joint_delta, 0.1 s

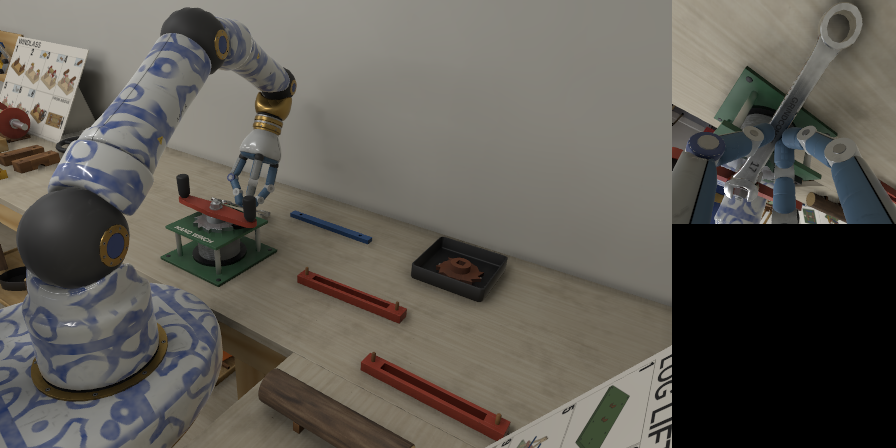R joints -29 53 -1 65 5 93 96, 460 241 76, -48 -18 -86, 36 -93 -1, 5, tips 0 -18 146, 7 3 146, -5 3 146. Torso joints 534. Base. Camera -86 -556 517, 63 63 -46, 71 -70 3

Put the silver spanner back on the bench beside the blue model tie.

R501501500489500510500496t500510496i487493492m514492491 B500500500
